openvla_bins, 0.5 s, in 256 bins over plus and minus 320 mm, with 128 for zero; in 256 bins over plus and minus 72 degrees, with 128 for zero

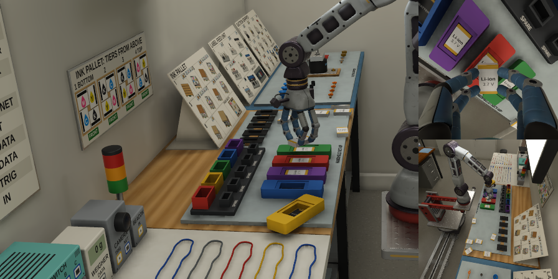R 264 -7 1758, 11 94 34, -50 -24 83, 32, tips 18 -23 146, 18 24 146, -18 24 147, -18 -24 146. Base. Camera 1506, -11 -94 -33

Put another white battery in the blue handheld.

115 151 82 135 186 148 34 128 128 128 128 128 128 128 128 128 128 128 128 128 128 128
